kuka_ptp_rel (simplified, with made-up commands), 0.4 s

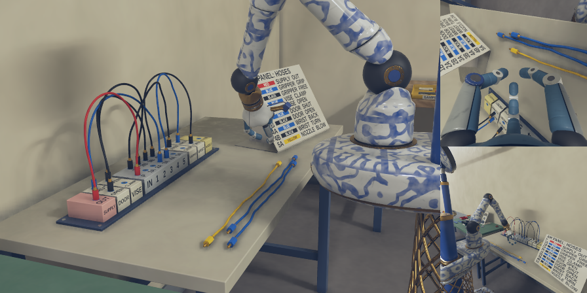R joints -16 38 -28 125 -47 32 -30, 397 -210 131, -11 -63 -77, 36 70 -62, 24, tips 0 -20 147, 18 10 146, -17 10 147. Torso joints 595. Base. Camera 110 1279 530, 27 -92 -27, -96 -27 -3

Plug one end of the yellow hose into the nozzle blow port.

PTP_REL {A1 -3.99, A2 8.58, A3 -4.40, A4 2.88, A5 -11.38, A6 -7.19, A7 3.11}
GRIP(24.3)
